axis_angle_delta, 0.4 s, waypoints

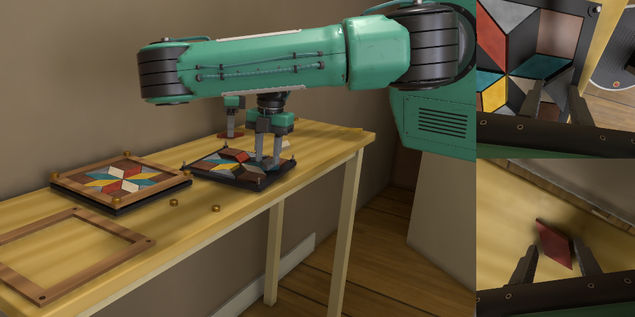R 758 -115 881, -1 0 -100, 64 -77 0, 52. L 459 89 911, 0 0 -100, -98 -20 0, 36. Base. Camera -171 976 1280, 60 -73 -33, -76 -64 4

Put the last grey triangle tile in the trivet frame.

right position: 0.0 0.0 0.0; rotation: 0.99 -0.14 0.05 0.1
left position: 0.0 0.0 -0.5; gripper: 0.0
base: 0.0 0.0 0.0
